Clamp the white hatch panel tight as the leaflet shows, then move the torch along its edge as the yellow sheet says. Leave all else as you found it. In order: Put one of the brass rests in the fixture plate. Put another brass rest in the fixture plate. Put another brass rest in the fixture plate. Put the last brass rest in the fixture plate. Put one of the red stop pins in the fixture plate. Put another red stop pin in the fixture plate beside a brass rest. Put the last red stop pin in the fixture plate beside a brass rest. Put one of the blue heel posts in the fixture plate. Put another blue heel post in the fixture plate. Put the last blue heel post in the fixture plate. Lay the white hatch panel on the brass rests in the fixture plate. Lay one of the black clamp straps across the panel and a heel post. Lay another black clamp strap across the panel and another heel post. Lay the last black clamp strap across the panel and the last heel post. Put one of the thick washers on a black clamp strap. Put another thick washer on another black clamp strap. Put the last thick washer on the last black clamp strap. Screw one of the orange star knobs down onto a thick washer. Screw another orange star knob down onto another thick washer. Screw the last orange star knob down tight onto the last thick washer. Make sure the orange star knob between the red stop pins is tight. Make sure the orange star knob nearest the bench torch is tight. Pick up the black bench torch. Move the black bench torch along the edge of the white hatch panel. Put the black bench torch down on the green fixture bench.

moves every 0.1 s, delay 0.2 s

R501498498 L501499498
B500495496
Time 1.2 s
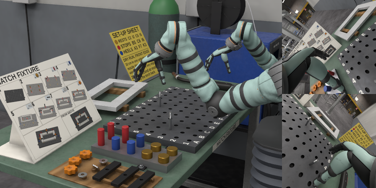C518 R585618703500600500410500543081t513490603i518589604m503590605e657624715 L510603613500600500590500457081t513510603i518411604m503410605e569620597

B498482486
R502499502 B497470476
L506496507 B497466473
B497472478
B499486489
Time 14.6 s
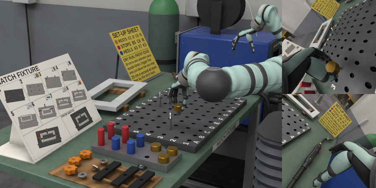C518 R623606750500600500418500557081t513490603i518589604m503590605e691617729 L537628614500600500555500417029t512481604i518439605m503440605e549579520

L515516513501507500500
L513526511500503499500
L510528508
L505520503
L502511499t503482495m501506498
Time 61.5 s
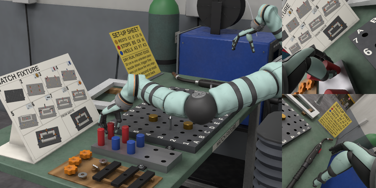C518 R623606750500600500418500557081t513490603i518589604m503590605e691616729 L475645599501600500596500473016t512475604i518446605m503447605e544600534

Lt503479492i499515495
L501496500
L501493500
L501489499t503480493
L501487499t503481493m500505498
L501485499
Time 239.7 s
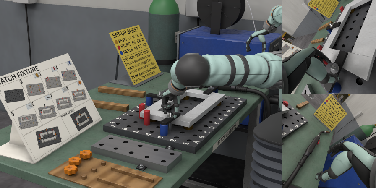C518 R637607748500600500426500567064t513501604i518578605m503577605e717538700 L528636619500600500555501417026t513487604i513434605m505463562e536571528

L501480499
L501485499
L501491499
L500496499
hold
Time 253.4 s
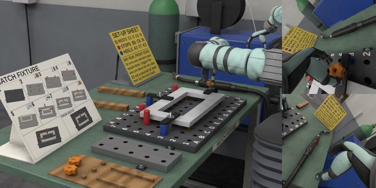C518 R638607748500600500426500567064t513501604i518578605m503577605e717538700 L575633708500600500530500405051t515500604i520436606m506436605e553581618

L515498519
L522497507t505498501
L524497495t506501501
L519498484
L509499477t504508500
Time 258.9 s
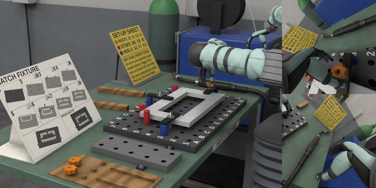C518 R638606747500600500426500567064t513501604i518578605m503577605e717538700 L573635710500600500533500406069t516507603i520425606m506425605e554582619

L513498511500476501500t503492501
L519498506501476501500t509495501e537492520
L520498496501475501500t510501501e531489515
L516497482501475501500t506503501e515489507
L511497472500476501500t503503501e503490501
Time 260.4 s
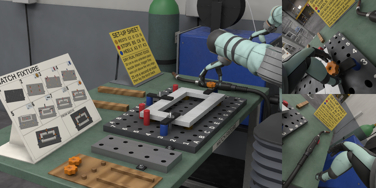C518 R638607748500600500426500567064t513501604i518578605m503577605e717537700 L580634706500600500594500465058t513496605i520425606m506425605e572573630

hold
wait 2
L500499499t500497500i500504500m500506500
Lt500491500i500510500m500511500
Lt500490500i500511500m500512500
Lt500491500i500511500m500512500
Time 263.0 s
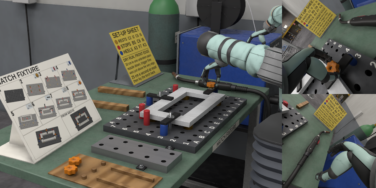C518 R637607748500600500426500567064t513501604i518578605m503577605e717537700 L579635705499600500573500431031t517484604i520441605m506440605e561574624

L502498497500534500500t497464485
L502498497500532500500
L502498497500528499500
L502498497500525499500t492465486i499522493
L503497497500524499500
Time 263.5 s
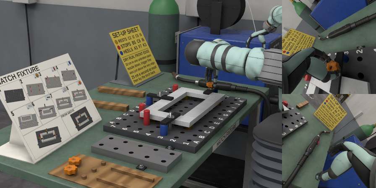C518 R637607748500600500426500567064t513501604i518578605m503577605e717537700 L579635705499600500519500402030t521483604i519440605m506441605e551580616

L503497496500524499500t489465486
L503498496500525499500
L503497496500520500500t487465485
hold
Lt485465485
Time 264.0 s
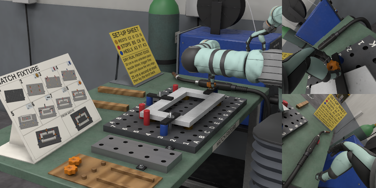C518 R637607748500600500426500567064t513501604i518578605m503577605e717537700 L579635705500600500476500403030t523483604i519439605m505442605e548585613

hold
Lt484464485m500518492
Lt496482495i499510497m500510496
Lt502500500i499499500m500501500
Lt502501500i499498500m501500500
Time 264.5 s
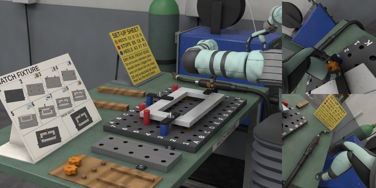C518 R638607748500600500426500567064t513501604i518578605m503577605e717537700 L580635705500600501469501405029t521483604i520441605m505441606e548586613

Lt500502500i499498500m501499500
Lt499502500i499498500
Lt499503500i500498500m501499499
Lt496508500i500492500m501494499
L500499498t493508501i500491500m501491499
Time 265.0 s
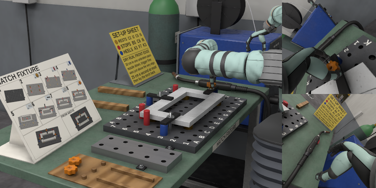C518 R637607748500600500426500567064t513501604i518578605m503577605e717537700 L579634705500600501468501405034t523484604i519437606m504438606e549586613

Lt492506501i500495500m501491499
L500499498500501500500t494502500m500496500
L500495498500498500500t496500500i501501500m500501500
L500489498500493500500
L501485498500491500500e500484502
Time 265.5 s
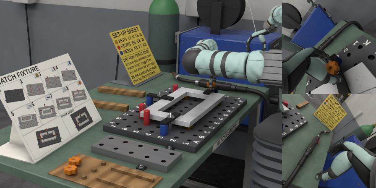C518 R637607748500600500426500567064t513501604i518578605m503577605e717537700 L580635705500600501467500406052t515492605i519429606m506428605e549586613

L501484499500491500500
L498484496500489500500t499499500
L492485490500487500500
L484487481500487500500
L476489471500489500500
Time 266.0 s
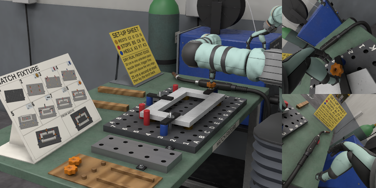C518 R638607748500600500426500567064t513501604i518578605m503577605e717537700 L579628704500600500483500401050t513492605i520429606m505430605e548579613

L472492466500488500500
L473495467500486500500
L472496467499486500500
L470497465499486499500
L467499462499487500500
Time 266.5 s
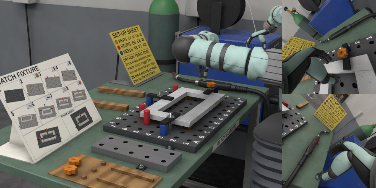C518 R637607748500600500426500567064t513501604i518578605m503577605e717537700 L567623690499600501508501400049t513492605i520429606m505430605e538572599

L465499459499489500500
L464499458499490500500
L464499458499490500500
L465499459499490500500
L465499459499491500500e497495457
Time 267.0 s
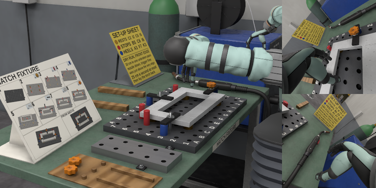C518 R637607748500600500426500567064t513501604i518578605m503577605e717537700 L551623672500600501529501404049t513491605i520429606m505430605e530569577

L464499458499491500500e500493457
L465499458499490500500
L465499459499490500500
L465498460500490500500
L464499459500490500500
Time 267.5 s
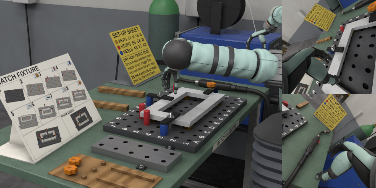C518 R637607748500600500426500567064t513501604i518578605m503577605e717538700 L531623649500600500546501411049t513491605i520429606m505430605e529567553

L465499459499490500500
L465499459499490500500
L465498460500490501500
L465499460500490501500
L466499460500490500500
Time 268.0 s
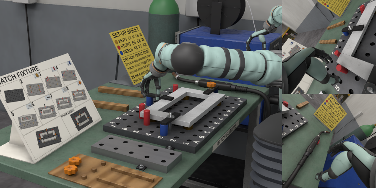C518 R637607748500600500426500567064t513501604i518578605m503577605e717538700 L509623625500600500564500423049t513491605i520429606m505430605e534565534

L466498460499490500500
L465498459499491500500
L465498459500491501500
L465499460500490501500
L465498460500490500500e504497495
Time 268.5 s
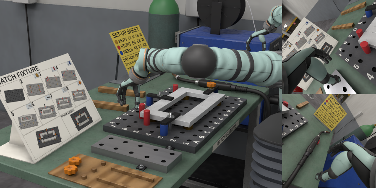C518 R637607748500600500426500567064t513501604i518578605m503577605e717538700 L490623603500600500577500436049t513491605i520429606m505430605e540564523

L466499460500490500500
L467499461499489501500
L468500462499487501500
L469503464500486501500
L472506468500486501500
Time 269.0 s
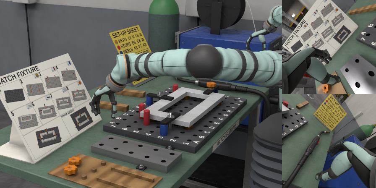C518 R637607747500600500426500567064t513501604i518578605m503577605e717538700 L470623581500600500588500452049t513491605i520429606m505430605e542564519

L474512470499490501500
L474521469
L477530473
L484536481500499500500
L492532490
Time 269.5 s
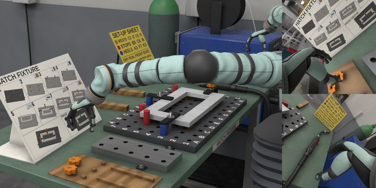C518 R637607747500600500426500567064t513501604i518578605m503577605e717538700 L454629562500600500595500469049t513491605i520429606m505430605e540569522

L498523496
L501513499
hold
hold
hold
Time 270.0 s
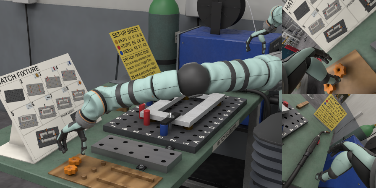C518 R637607747500600500426500567064t513501604i518578605m503577605e717537700 L449644557500600500595500470049t513491605i520429606m505430605e537577525

hold
hold
L501498501
L502498502
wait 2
L501502500
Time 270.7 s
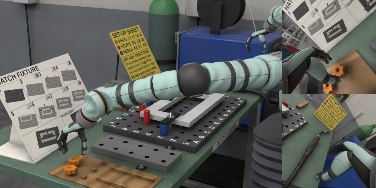C518 R637607747500600500426500567064t513501604i518578605m503577605e717537700 L449645557500600500595500470049t513491605i520429606m505430605e536577526

L501506500e498502504
L501511500e497505505
L501515500e497507506
L501513500e498507505
L501507500
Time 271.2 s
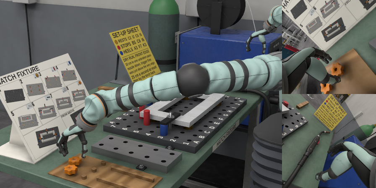C518 R637607747500600500426500567064t513501604i518578605m503577605e717538700 L449648557500600500595500470049t513491605i520429606m505430605e536578527

L502503500
hold
hold
hold
Lt500495500i500505500m500506500
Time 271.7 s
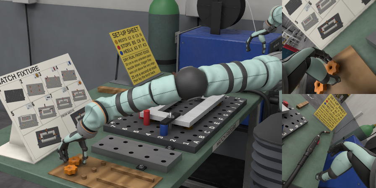C518 R637607747500600500426500567064t513501604i518578605m503577605e717537700 L449653558500600500595500470049t513491605i520429606m505430605e535580528

Lt500489500i500511500m500511500
Lt500489500i500511500m500511500
Lt500497500i500502500m500502500
Lt501488498i499504499m500505498
Lt502476493i498509497m500510496
Lt502471490i498513496m499514495
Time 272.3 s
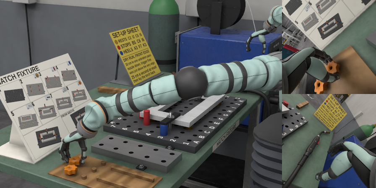C518 R637607747500600500426500567064t513501604i518578605m503577605e717537700 L449652558500600500595500470035t513485605i520438606m505438606e535580528

hold
Lt502472490i499515496m499517494
Lt501479494i499512498m500514496
Lt500481495i499511498m501513496
Lt500480495
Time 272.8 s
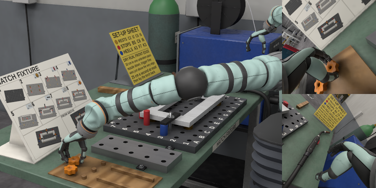C518 R637607747500600500426500567064t513501604i518578605m503577605e717537700 L449653558500600500595500470032t513482604i520438605m504438605e535580528

Lt500479494
Lt501477494
L501495499
L501489499
L502479501t501479494i499509498
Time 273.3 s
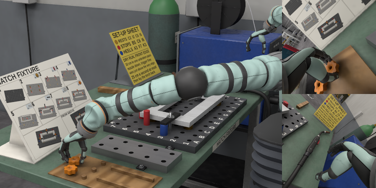C518 R637607747500600500426500567064t513501604i518578605m503577605e717537700 L449652558500600500595500470032t512483604i520439605m506438605e535580528

L503468502
L506459507
L510454514
L515456523t502476493i499511498m499513496
L520463532t502473492i498512497m499515495
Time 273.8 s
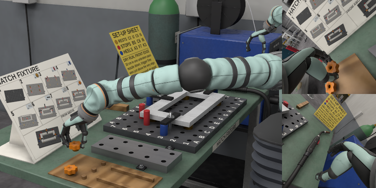C518 R637607747500600500426500567064t513501604i518578605m503577605e717537700 L451637560500600500595500470032t512483604i520439605m506438605e537573525

L523473538500501500500t503470490i498514496m499516494
L526482543500502500500
L528489545500503500500
L528494545i498513497
L528497545500502499500e492497516
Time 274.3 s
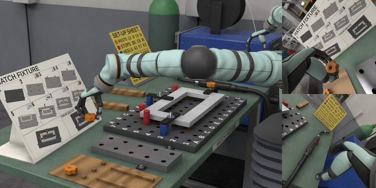C518 R637607747500600500426500567064t513501604i518578605m503577605e717538700 L461623577499600500595501469032t513483604i520439605m505438605e539565523

L528498545e491497519
L528499545e490499522
L528499545500502500500
L528498545
L528498545501502499500
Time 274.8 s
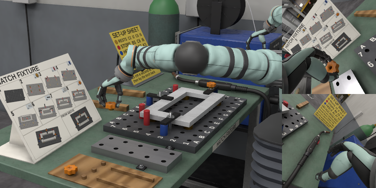C518 R637607747500600500426500567064t513501604i518578605m503577605e717537700 L477622605500600499594500466032t513483604i520439605m505438605e536564531

L528498545
L528499545500501500500
L528499545500502500500
L528499544e495500540
L527498544501501500500e498497540
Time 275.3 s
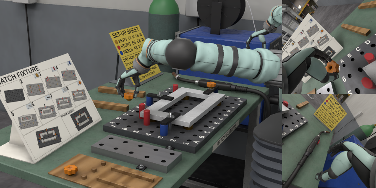C518 R637607748500600500426500567064t513501604i518578605m503577605e717537700 L492622630500600500593500463032t513483604i520439605m505438605e530565547

L527498544501502500500
L528498544
L528499544500502500500
L527500544
L527501544501502501500
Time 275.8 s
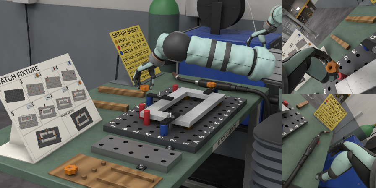C518 R637607748500600500426500567064t513501604i518578605m503577605e717537700 L507622656500600500592499461032t513483604i520439605m505438605e530564570

L526504541
L524508537
L517510527
L509511513
L503509502
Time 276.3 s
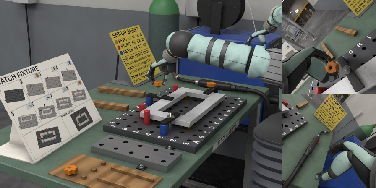C518 R637607748500600500426500567064t513501604i518578605m503577605e717537700 L521625679500600500591500459032t513483604i520439605m505438605e536567593

L500503498
Lt502471490
hold
hold
hold
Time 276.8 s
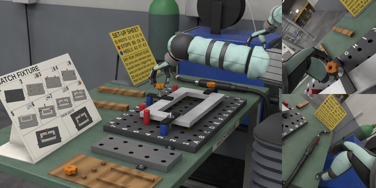C518 R637607748500600500426500567064t513501604i518578605m503577605e717537700 L522628681500600500591500459032t513483604i520439605m505438605e537570597

hold
L499499497
hold
L500498497
hold
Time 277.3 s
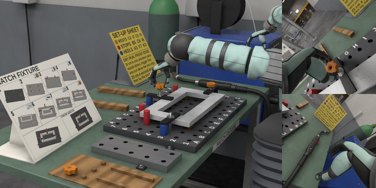C518 R637607748500600500426500567064t513501604i518578605m503577605e717537700 L522629681500600500591500459032t513483604i520439605m505438605e537570597

hold
L501499500
L501500500
L501501499
L500503499
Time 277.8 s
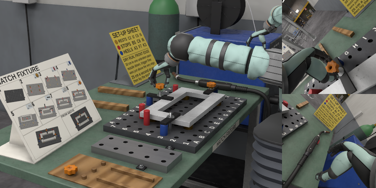C518 R637607748500600500426500567064t513501604i518578605m503577605e717537700 L522629681500600500591501459032t513483604i520439605m505438605e537570597

L500504499
L501505498500500500500
L501505498
L501505499500501500500
L500503499500507500500
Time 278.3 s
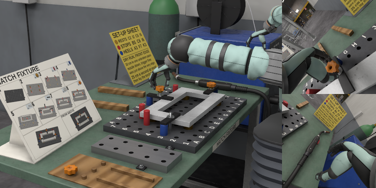C518 R637607748500600500426500567064t513501604i518578605m503577605e717537700 L522632681500600500591500459032t513483604i520439605m505438605e537572597

L500500498500513500500
L501499498500517500500
L501499498500519500500e494502488
L500499498500519500500t501471491
L500499498500518500500t500474492i499512497m500515495
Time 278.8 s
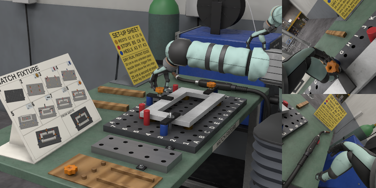C518 R637607748500600500426500567064t513501604i518578605m503577605e717537700 L522633681499600500581500441032t513483604i520439605m505438605e535574594

L500499498501511500500t500471491i499514497m500516495
Lt500471490
hold
Lm500516494
Lt501478494i498510498m500512496
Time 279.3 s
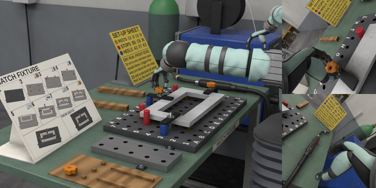C518 R637607748500600500426500567064t513501604i518578605m503577605e717537700 L522633681499600500567501425032t512483604i520439605m505438605e533575590

L498500501t501492499i499503499m500504499
L495501503t500501500i500499500m500499500
L495501503t501500500i500498500m500498500
L494501503t500499499i500496500m500496500
L485501501t500498499i500496500m500496500
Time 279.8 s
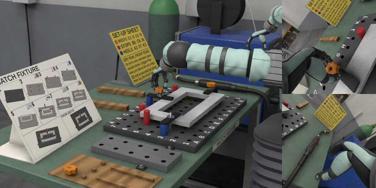C518 R638607747500600500426500567064t513501604i518578605m503577605e717537700 L521633682499600500567501425036t511488605i520440605m505439605e534575590

L477500501500500500500t500499499i500494500m500494500
L475500507t500500501i500490500m500490500
L480500517t503500500i500490500m500490500
L493499523t505500501m500494500
L506498523t506498501
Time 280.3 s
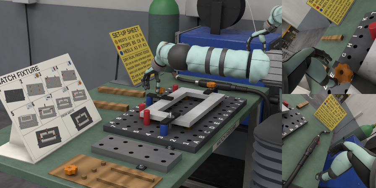C518 R637607747500600500426500567064t513501604i518578605m503577605e717538700 L512634684500600500567500425055t508497604i520430605m505429605e534578593

L517497516t508498501
L524497506t509501501
L524498494t509505500
L518499483t505509500e493493487
L506499477t501509499
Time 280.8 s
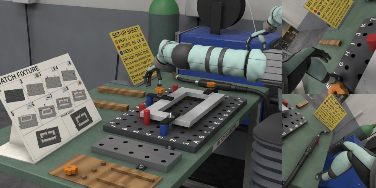C518 R637607748500600500426500567064t513501604i518578605m503577605e717537700 L517634693500600500566500425051t515489605i520426605m505426605e539579601

L495499476t498507499
L485500483m501500500
L478500492t494502500
L478499503t493497500
L481499513t492491501
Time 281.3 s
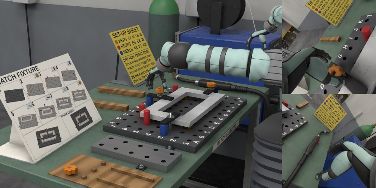C518 R638607747500600500426500567064t513501604i518578605m503577605e717537700 L517634684500600500567500425066t522504604i520426605m505426605e535577593

L491499522t495488501
L504499524500500500500t501489500
L517498517t505491500
L525497507t508495500
L525498494t509502501
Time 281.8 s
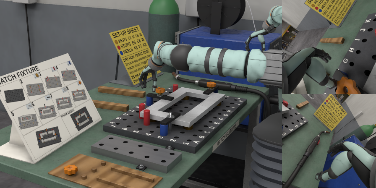C518 R637607748501600500426500567064t513501604i518578605m503577605e716538700 L511635691500600499566499425055t505494603i520426605m506426605e538579600

L519499483t507508501
L507500476t503512501e490494482
L495500475t498513501e490496480
L484500482t495511500e494500487
L477500491t493506500
